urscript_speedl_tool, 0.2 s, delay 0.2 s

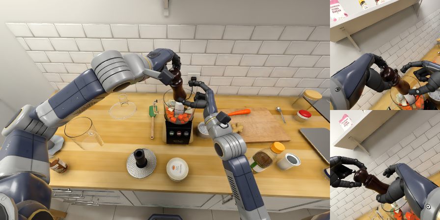R 83 319 402, -79 8 61, 55 -34 76, 65, tips 15 6 124, 23 85 126, 7 87 125, -10 40 66, -21 39 60. L 28 249 413, 39 81 43, -36 56 -74, 42, tips 16 -16 125, 24 -73 125, 7 -72 125, -10 -43 56, -22 -42 51. Base. Head 2 46. Camera 655, 0 72 69, 100 0 0

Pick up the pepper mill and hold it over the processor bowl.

speedl(in_tool([0.001, 0.000, 0.074, -0.02, 0.02, 0.00]), a=5) # right
rq_move(105) # right
set_thumb([0.000, 0.011, 0.000]) # right
set_index([0.000, -0.007, 0.000]) # right
set_middle([0.000, -0.007, 0.000]) # right
set_ring([0.000, 0.000, 0.000]) # right
set_little([0.000, 0.000, 0.000]) # right
speedl(in_tool([0.000, 0.000, 0.000, 0.00, 0.00, 0.00]), a=5) # left
rq_move(184) # left
set_thumb([0.000, 0.000, 0.000]) # left
set_index([0.000, 0.000, 0.000]) # left
set_middle([0.000, 0.000, 0.000]) # left
set_ring([0.000, 0.000, 0.000]) # left
set_little([0.000, 0.000, 0.000]) # left
set_base([0.000, 0.000, 0.00])
set_head([0.00, 0.00])
